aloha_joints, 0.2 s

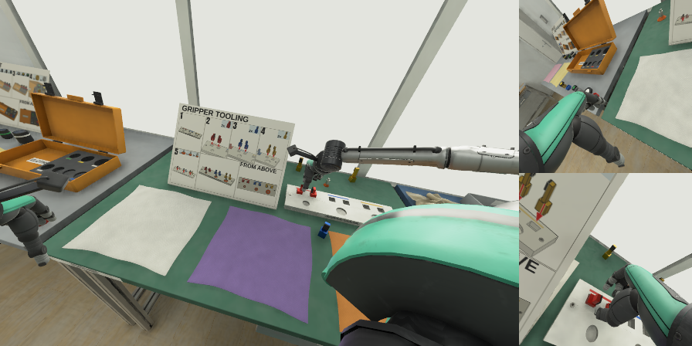R joints 55 114 -65 123 52 -54 89, 392 -541 886, 8 0 -100, 59 -81 5, 21, tips 15 21 125, 15 72 126, 7 43 74, -10 40 66, -21 39 60. L joints 44 11 -22 107 9 -101 24, 568 119 913, 0 0 -100, -100 0 0, 96, tips 15 12 123, 21 -106 124, 4 -106 125, -13 -107 122, -28 -104 102. Torso joints 211. Base. Head -40 29. Camera 143 -59 1275, 58 -57 -58, -64 -76 11
[0.763, 0.188, -0.382, 1.875, 0.158, -1.757, 0.425, 1.00, 0.015, 0.012, 0.123, 0.021, -0.106, 0.124, 0.004, -0.106, 0.125, -0.013, -0.107, 0.122, -0.028, -0.104, 0.102, 0.962, 1.984, -1.137, 2.143, 0.901, -0.949, 1.553, 0.22, 0.015, 0.021, 0.125, 0.015, 0.072, 0.126, 0.007, 0.043, 0.074, -0.010, 0.040, 0.066, -0.021, 0.039, 0.060, 0.211, 0.000, 0.000, 0.000, -0.701, 0.498]

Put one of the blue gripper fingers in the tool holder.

[0.763, 0.188, -0.382, 1.875, 0.158, -1.757, 0.425, 1.00, 0.015, 0.012, 0.123, 0.021, -0.106, 0.124, 0.004, -0.106, 0.125, -0.013, -0.107, 0.122, -0.028, -0.104, 0.102, 0.995, 2.064, -1.138, 2.183, 0.978, -0.885, 1.448, 0.23, 0.015, 0.021, 0.125, 0.015, 0.072, 0.126, 0.006, 0.044, 0.074, -0.010, 0.040, 0.065, -0.021, 0.039, 0.060, 0.211, 0.000, 0.000, 0.000, -0.701, 0.498]
